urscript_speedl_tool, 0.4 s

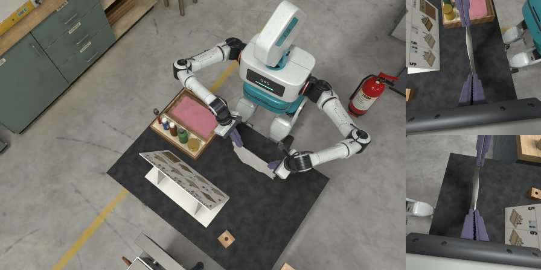R 103 1483 610, 39 86 -32, -62 0 -78, 2. L 244 1484 498, -32 91 26, 62 -1 79, 3. Base. Camera 1698, -4 91 41, 100 5 0

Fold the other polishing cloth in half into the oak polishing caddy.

speedl(in_tool([-0.194, 0.020, -0.112, 0.00, 0.00, 0.00]), a=5) # right
rq_move(247) # right
speedl(in_tool([0.203, -0.017, 0.094, 0.01, 0.00, 0.00]), a=5) # left
rq_move(244) # left
set_base([0.000, 0.000, 0.000])
